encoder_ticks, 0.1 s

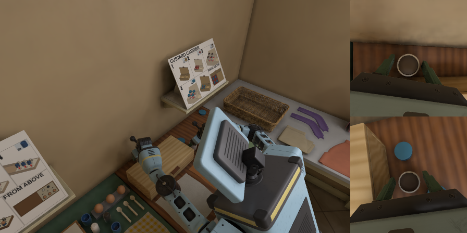R joints 94 48 -60 109 -128 86 -131, 597 -248 56, 49 2 -87, 5 -100 1, 72. L joints 115 -6 -71 22 62 -67 18, 777 60 51, 42 -8 -90, -17 -99 0, 71. Torso joints 338. Base. Camera 15 581 1141, 51 -57 -65, -75 -67 0
3119,2589,1369,3289,595,3024,562,72,3361,1980,1239,2300,2752,1284,2258,71,338,0,0,2048

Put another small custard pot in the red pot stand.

3119,2589,1369,3289,595,3024,562,72,3364,1971,1241,2281,2754,1284,2248,65,338,0,0,2048
